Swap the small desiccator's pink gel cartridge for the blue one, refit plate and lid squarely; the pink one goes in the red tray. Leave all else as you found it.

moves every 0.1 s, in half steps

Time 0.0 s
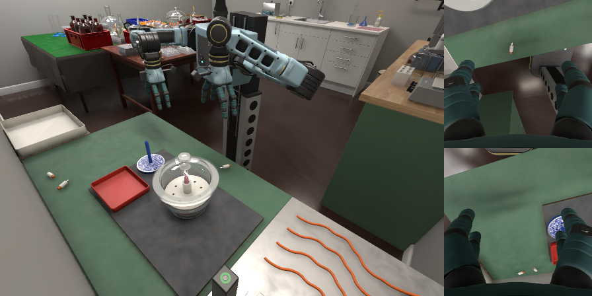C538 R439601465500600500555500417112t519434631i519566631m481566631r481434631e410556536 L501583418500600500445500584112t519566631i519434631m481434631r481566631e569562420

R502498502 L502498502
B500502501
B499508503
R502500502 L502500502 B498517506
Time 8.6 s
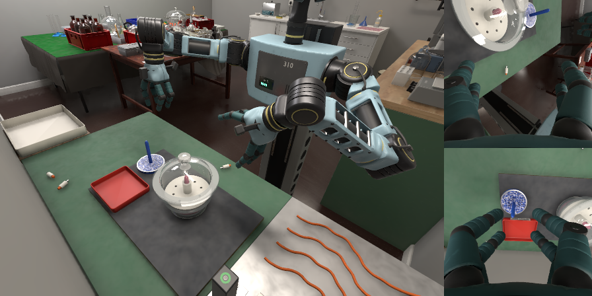C538 R450586424495600493578500438037t519473631i519527631m481527631r481473631e453555501 L511582371451573548466433566112t519566631i519434631m481434631r481566631e605584354

L394472585458524495500e397386486
L411480570455518492500e409378497
R502498500e500502500 L426486552451512492500e424378507
Re500494498 L438490532449508491500e436380515
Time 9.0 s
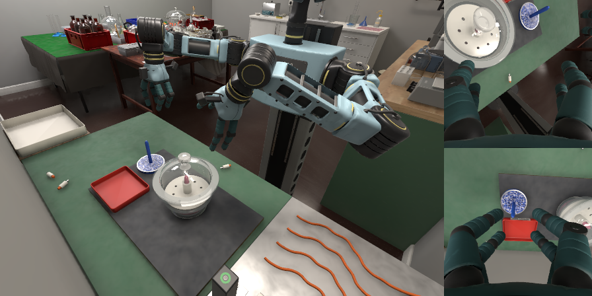C538 R450585425495600493578500438037t519473631i519527631m481527631r481473631e453555501 L496580382460585534471453584112t519566631i519434631m481434631r481566631e589565352

L449492512448504493500e450384522
L460492495450500494500e463388526
L469490480452496496500e471400529
L476486472456494496500e478410531
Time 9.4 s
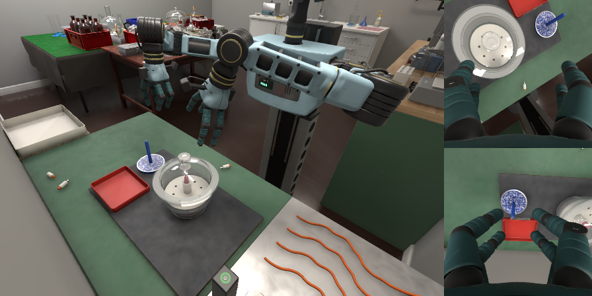C538 R450585424495600493578500438037t519473631i519527631m481527631r481473631e453554501 L489579380464593510470479593112t519566631i519434631m481434631r481566631e582547356

L481484466460494497500e483426530
L487482467466494498500e489438527
L493482470474494500500e492452523
L496486477480496501500e495464517
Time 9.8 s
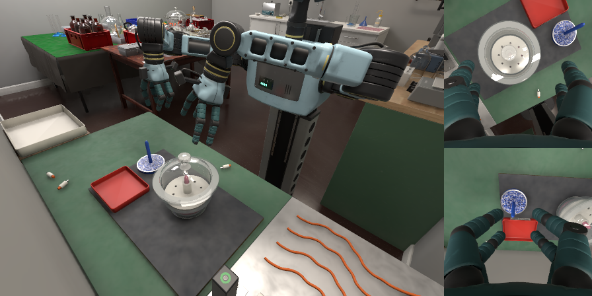C538 R450586424495600493578500438037t519473631i519527631m481527631r481473631e453554501 L486577375465593492467496594112t519566631i519434631m481434631r481566631e580536360

L498490486
L501494492492498501500
hold
hold
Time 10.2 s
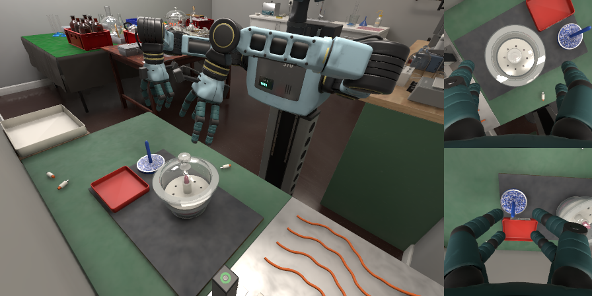C538 R450585424495600493578499438037t519473631i519527631m481527631r481473631e453554501 L486576373465593487466500594112t519566631i519434631m481434631r481566631e579533362

hold
hold
hold
L504498501
hold
L506498501
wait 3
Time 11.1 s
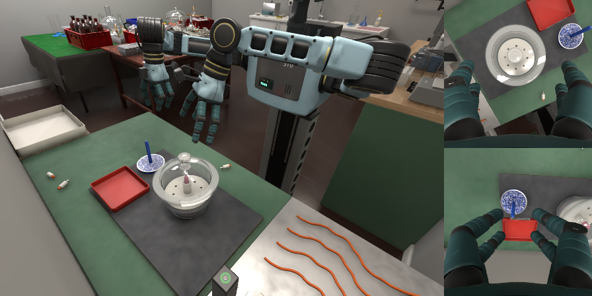C538 R450585424495600493578499438037t519473631i519527631m481527631r481473631e453554501 L487576373465593487466500594112t519566631i519434631m481434631r481566631e580533362

L498510500t500493500i500507500m500507500r500493500
L492526497t500488500i500512500m500512500r500488500
L483550493t500488500i500512500m500512500r500488500
L477568492t500489500i500511500m500511500r500489500
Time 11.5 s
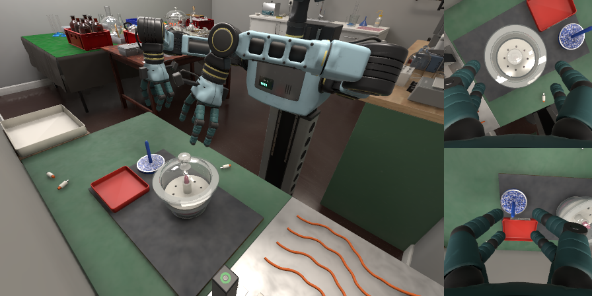C538 R450585425495600493578499438037t519473631i519527631m481527631r481473631e453554501 L486578373465593487466500594100t519557631i519442631m481442631r481558631e579535362

L477568492t500489500i500511500m500511500r500489500
L481554493t500489500i500511500m500511500r500489500
L490534496t500489500i500511500m500511500r500489500
Lt500490500i500511500m500511500r500489500
